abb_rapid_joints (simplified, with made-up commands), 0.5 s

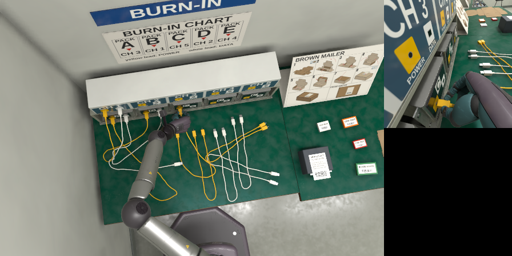R joints -41 80 -48 72 -2 27 146, 728 18 66, 65 0 -76, -11 -99 -9, 2, tips 13 34 124, 16 59 125, 7 45 63, -10 43 56, -22 42 51. Torso joints 698. Base. Camera 363 34 1581, 18 -4 -98, -17 -99 0
MoveAbsJ [-40.6,80.1,-48.3,71.8,-1.9,27.2,145.7], v10, fine, tool0;
g_MoveTo 2.5;
Set_thumb [12.5,34.5,123.5];
Set_index [15.8,58.6,125.0];
Set_middle [6.7,45.3,63.0];
Set_ring [-10.3,42.9,56.2];
Set_little [-22.0,41.6,50.9];
Set_torso [698.2];
Set_base [0.0,0.0,0.0];

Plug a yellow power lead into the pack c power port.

MoveAbsJ [-38.1,80.3,-47.0,66.9,-0.3,31.4,146.1], v40, fine, tool0;
g_MoveTo 0.0;
Set_thumb [20.7,65.0,110.0];
Set_index [21.8,29.5,110.2];
Set_middle [6.7,45.1,63.3];
Set_ring [-10.4,43.2,56.2];
Set_little [-21.4,41.1,51.2];
Set_base [-0.1,0.0,0.0];
